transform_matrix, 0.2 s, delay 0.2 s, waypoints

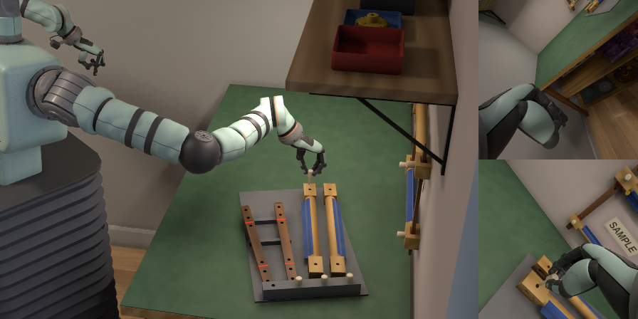R 569 -474 95, 1 0 -100, 75 -67 1, 7, tips 13 30 104, 20 48 105, 6 50 106. L 392 289 157, 0 0 -100, -83 56 0, 0, tips 18 -37 68, 15 -39 104, 5 -37 63. Base. Camera -552 -1535 1084, 54 65 -53, 76 -64 -1
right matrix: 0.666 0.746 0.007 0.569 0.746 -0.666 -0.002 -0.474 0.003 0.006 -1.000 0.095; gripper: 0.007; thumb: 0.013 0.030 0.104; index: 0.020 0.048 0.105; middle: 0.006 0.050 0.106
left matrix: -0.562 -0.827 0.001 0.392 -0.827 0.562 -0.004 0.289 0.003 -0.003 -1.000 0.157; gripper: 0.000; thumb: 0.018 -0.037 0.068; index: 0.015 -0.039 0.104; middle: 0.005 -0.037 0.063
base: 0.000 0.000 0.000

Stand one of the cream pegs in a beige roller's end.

right matrix: 0.666 0.746 0.014 0.569 0.746 -0.666 -0.020 -0.475 -0.006 0.024 -1.000 0.090; gripper: 0.000; thumb: 0.013 0.042 0.100; index: 0.019 0.043 0.103; middle: 0.005 0.041 0.102
left matrix: -0.558 -0.830 -0.003 0.392 -0.830 0.558 -0.004 0.289 0.005 0.001 -1.000 0.158; thumb: 0.018 -0.038 0.068; index: 0.014 -0.041 0.105; middle: 0.005 -0.036 0.063
base: 0.000 0.000 0.001
